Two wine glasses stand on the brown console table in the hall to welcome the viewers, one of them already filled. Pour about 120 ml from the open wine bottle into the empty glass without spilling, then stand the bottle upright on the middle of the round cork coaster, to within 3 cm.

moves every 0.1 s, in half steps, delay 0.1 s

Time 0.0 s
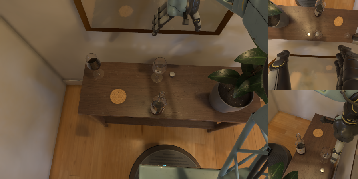C570 R539665377501600499400501506152t500408676i530590678m500590678r470590678e558552271

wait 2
Re484498497
Re472498496
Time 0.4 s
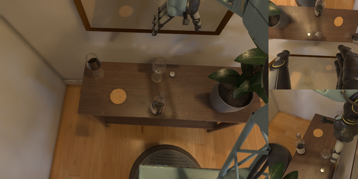C570 R539665377501600499400501506152t500408676i530590678m500590678r470590678e558552271

Re472498496
Re474498497
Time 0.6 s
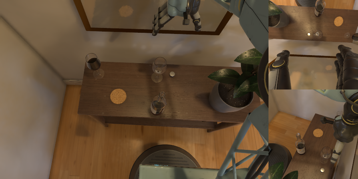C570 R539665377500600499400500506152t500408676i530590678m500590678r470590678e555552271

R502500500e474498497
Re474500497
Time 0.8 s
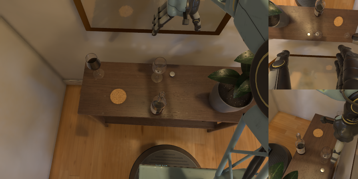C570 R539665377500600499400501506152t500408676i530590678m500590678r470590678e552552270

Re476500497
Re476500497
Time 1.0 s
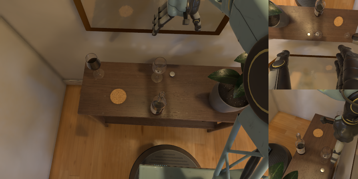C570 R539665377501600499400501506152t500408676i530590678m500590678r470590678e550552270

R502500500e474500497
Re474502497
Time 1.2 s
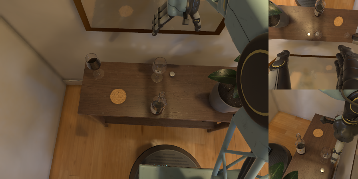C570 R539665377501600499400501506152t500408676i530590678m500590678r470590678e547552270

Re474502497
Re474502497
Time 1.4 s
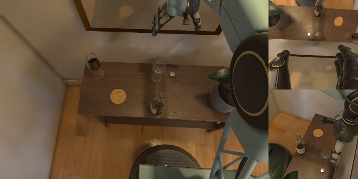C570 R539665377501600499400501506152t500408676i530590678m500590678r470590678e544552270

Re474502499
Re474504499
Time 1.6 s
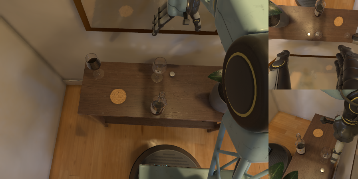C570 R540665377501600499400501506152t500408676i530590678m500590678r470590678e542552270

Re474504499
Re472504500
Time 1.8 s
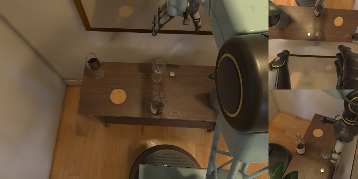C570 R539665377501600499400501506152t500408676i530590678m500590678r470590678e539553270

Re472504500
Re472506500
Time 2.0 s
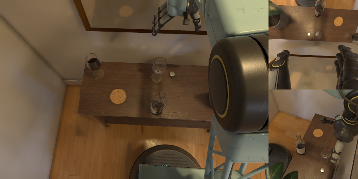C570 R539665377501600499400501506152t500408676i530590678m500590678r470590678e536553269

Re472506500
R498504498502500502500t500503500i500497500m500497500r500497500e478504497
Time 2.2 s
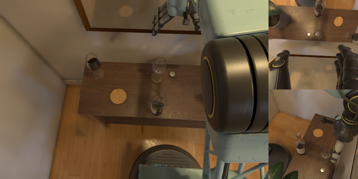C570 R539665377501600499400501506152t500408676i530590678m500590678r470590678e533554269

R496514492504502502500t500507500i500493500m500493500r500493500
R489530483508504504500t500510500i500491500m500491500r500490500
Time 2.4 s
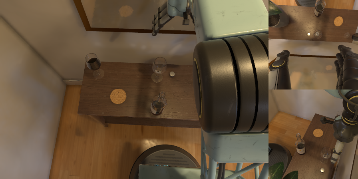C570 R539665377500600500400500506152t500408676i530589678m500589678r470589678e530554269

R476546471514504507500t500510500i500490500m500490500r500490500
R462560462521508511500t500509499i500490499m500490499r500490499
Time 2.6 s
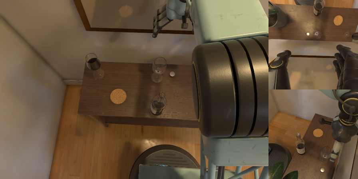C570 R538668376499600502400499508146t500414677i530583679m500583679r470583679e530553267

R448568457523512513500t500508499i500489499m500489499r500490499
R436572457525514513500t500507500i500490500m500490500r500490500
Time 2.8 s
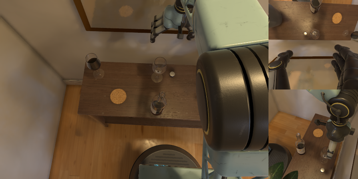C570 R534675372495599510401494510133t500420676i530577679m500577679r470576678e531551263

R430570460525514513500t500506500i500496500m500496500r500495500
R426568460525516513500t500507500i500496500m500496500r500495500
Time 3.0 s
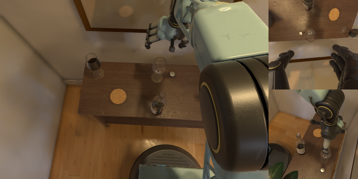C570 R527683368492598519402489514122t500424676i530570678m500570678r470570678e531549259

R424564462523518511500t500499500i500498500m500498500r500498500
R426564460520518507500t500508502i500492501m500492501r500492501
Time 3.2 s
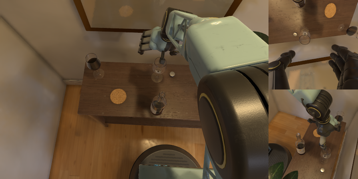C570 R519690364489595528403483519117t500428676i530568678m500568678r470567678e530548257

R426566456520518505500t500499499i500499500m500499500r500499500
R427566450520520501500t500503499
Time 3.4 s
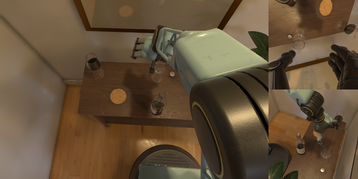C570 R511697360488593536405479524115t500428677i530566678m500566678r470565678e528548256

R431566446520520499500t500505500i500498500m500498500r500499500
R433568440520518495500t500515500i500492500m500492500r500493500e414528495
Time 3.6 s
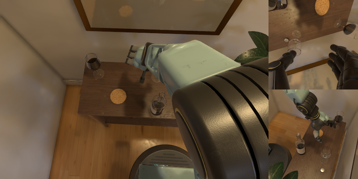C570 R503704356491590543407476529111t500430676i530565678m500565678r470564678e522550256

R443568437520518491500t500501500i500501500m500501500r500501500e407534493
R452564430521518487500e407538491
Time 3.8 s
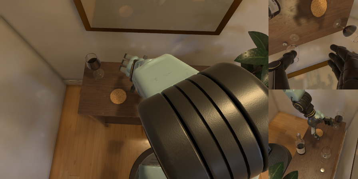C570 R496711349495586550409475534104t500435677i530562678m500562678r470562678e513552255

R460562424523516485500
R468560420523514483500
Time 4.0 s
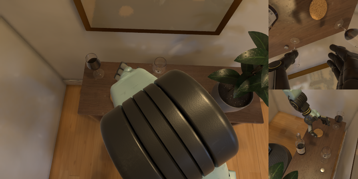C570 R491718343502582557411476538105t500436677i530563678m500563678r470563678e504556254

R475558415527512481500
R483554413529510478500
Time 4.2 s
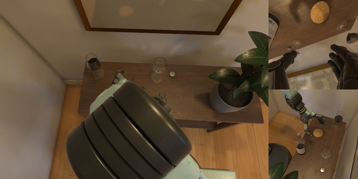C570 R487724334510577563412478541109t500433676i530565678m500565678r470565678e492562252

R493546414529506476500
R504542418529504476500
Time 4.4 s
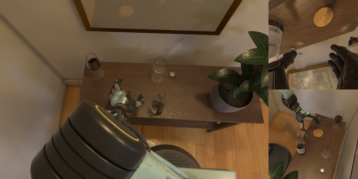C570 R486730325518569570412480542110t500433676i530565678m500565678r470565678e479569248

R514538421531504478500
R522534425531502478500
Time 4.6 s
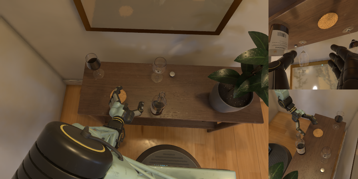C570 R486734316525559577411483542110t500433676i530565678m500565678r470565678e467578243

R530530428531502478500
R540528434531500478500e410620429
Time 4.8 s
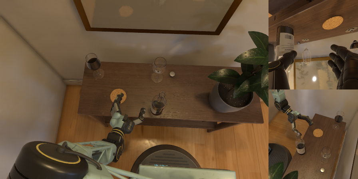C570 R489737308529548583410485541110t500433676i530565678m500565678r470565678e456589236

R549526441529498478500e423622446
R555520447529498478500e441624479
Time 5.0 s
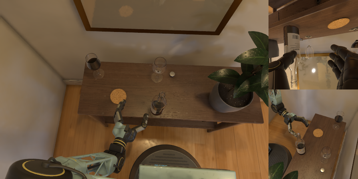C570 R493740301532536587409487539110t500433676i530565678m500565678r470565678e447601229

R564518453527500479500
R568516458525500479500e457626484
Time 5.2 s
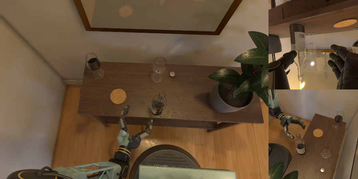C570 R499741295534524591407490537110t500433676i530565678m500566678r470565678e440614226

R564512464521500481500e467616486
R561510477517500483500e475600487
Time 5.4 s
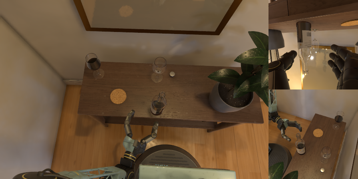C570 R506743291535513593407494536110t500433676i530565678m500565678r470565678e435627224

R545506486513500487500
R530502490508502492500
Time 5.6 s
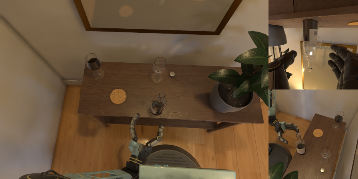C570 R513743288535505594406498535110t500433676i530565678m500565678r470565678e433638222

R514502495
hold
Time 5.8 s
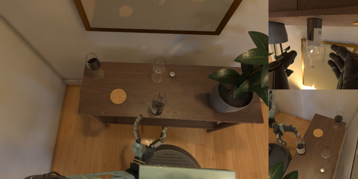C570 R516744287535500594406500535110t500433676i530565678m500566678r470565678e432644221

R500500500
R500500500500500500500
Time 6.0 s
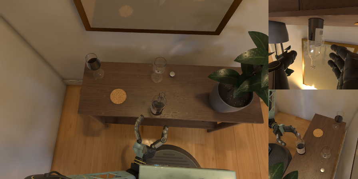C570 R517744287535500593407500535110t500433676i530565678m500566678r470565678e431644221

R502500502t500501500i500499500m500499500r500499500
R505500510t500505500i500495500m500495500r500495500
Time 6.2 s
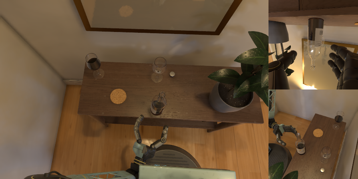C570 R517744287536500593407500536110t500433676i530565678m500565678r470565678e431644221

R507498524
R517498547i500495500m500495500r500495500
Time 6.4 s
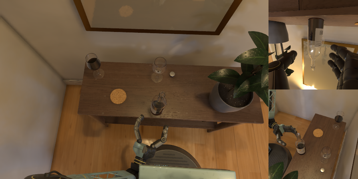C570 R517744288535500594406500535108t500433676i530564678m500564678r470564678e432644222

R524498569i500495500m500495500r500495500
R528498579t500502500i500495500m500495500r500495500
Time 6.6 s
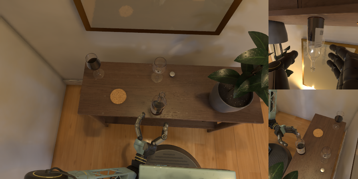C570 R518743292536500593407500536101t500436676i530561678m500561678r470561678e432645225

R528498579t500502500i500495500m500495500r500495500e507514548
R526498569t500503500i500495500m500495500r500495500
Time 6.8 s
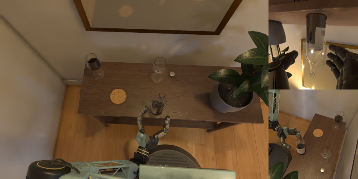C570 R521743301536500593407500536098t500437676i530558678m500558678r470558678e433646231

R521498555t500504500i500495500m500495500r500495500
R514498539t500504500i500495500m500495500r500495500
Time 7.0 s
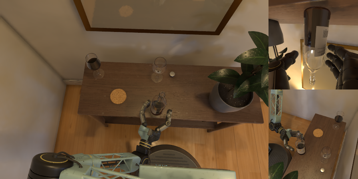C570 R524743309536500593407500536094t500438676i530555678m500555678r470555678e433648236

R509500524t500504500i500495500m500495500r500495500
R505500510t500504500i500495500m500495500r500495500
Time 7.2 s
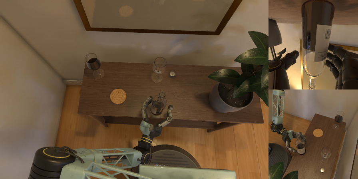C570 R526743313536500593407500536089t500440676i530552678m500552678r470552678e434648239

Rt500504500i500495500m500495500r500495500
Rt500504500i500495500m500495500r500495500
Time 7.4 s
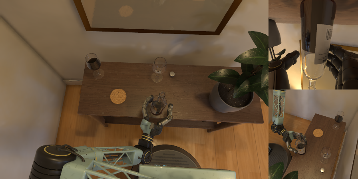C570 R526743315536500593407500536084t500442676i530550678m500550678r470549678e434649240

Rt500504500i500495500m500495500r500495500
Rt500504500i500500499m500500499r500501500
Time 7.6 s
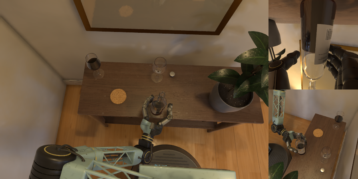C570 R526743315535500593407500535080t500444676i530548678m500547678r470547678e434649240

R502500500t500504500i500501500m500501500r500501500
Rt500505500
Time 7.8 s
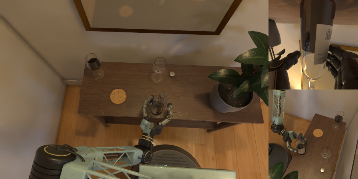C570 R526743315535500594406500535077t500446676i530546678m500546678r470546678e434649240

Rt500505500
Rt500505500
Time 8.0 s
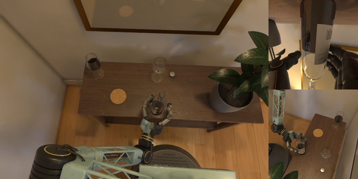C570 R526743315535500593407500535076t500449676i530548678m500548678r470548678e434649240

Rt500505500
Rt500505500
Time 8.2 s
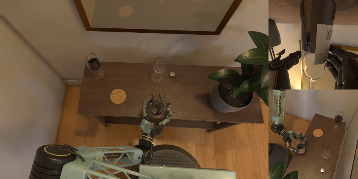C570 R526743315535500594406500535074t500451676i530548678m500548678r470548678e434649240

Rt500505500
Rt500505500
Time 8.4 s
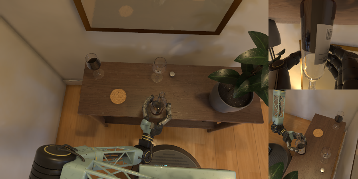C570 R526743315535500594406500535071t500454676i530548678m500548678r470548678e434649240

Rt500505500
Rt500501500
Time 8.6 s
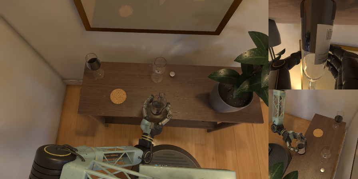C570 R527743315535500594406500535068t500457676i530548678m500548678r470548678e434649240

Rt500510498i500494500m500494500r500494500
Rt500520495i500489499m500488499r500488499
Rt500529492i500484498m500484498r500483498
hold
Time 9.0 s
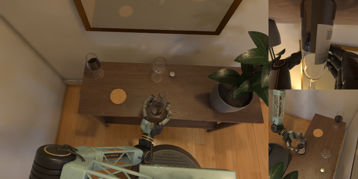C570 R526743315535500594406500535065t500459676i530547678m500547678r470547678e434649240

Rt500528492i500483497m500483497r500482497
hold
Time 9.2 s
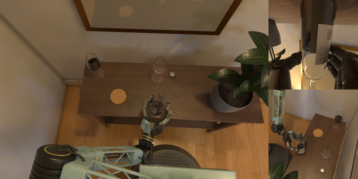C570 R527743315535500594406500535063t500460675i530546678m500546678r470546678e434649240

hold
R498486502502500504500
R494472504502500508500
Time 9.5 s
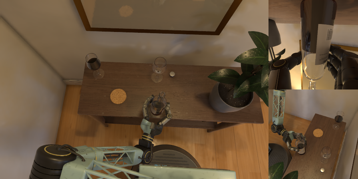C570 R527743315535500594406500535063t500460675i530546678m500546678r470546678e434649240

R487450513507498516500
R481434521509496526500
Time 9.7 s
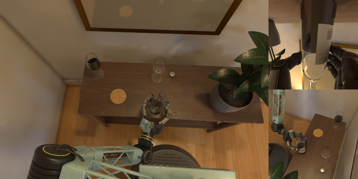C570 R525740316535500594406496535063t500460675i530546678m500546678r470546678e435646240

R474430529512492531500
R472436532512492533500
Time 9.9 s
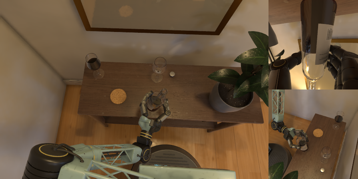C570 R523732318533500594407485533063t500460675i530546678m500546678r470546678e436638240

R470446534512490533500
R470452534510488536500
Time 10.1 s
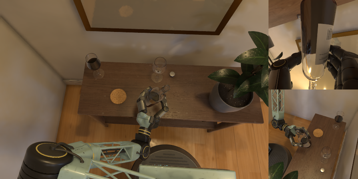C570 R519726322530500595409472529063t500460675i530546678m500546678r470546678e438629241

R470458536510488536500
R468462536510488536500
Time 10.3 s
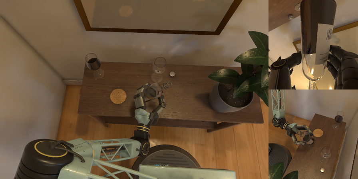C570 R516721326526500596412459524063t500460675i530546678m500546678r470546678e440623242

R468468538508488536500
R468474538508486536500
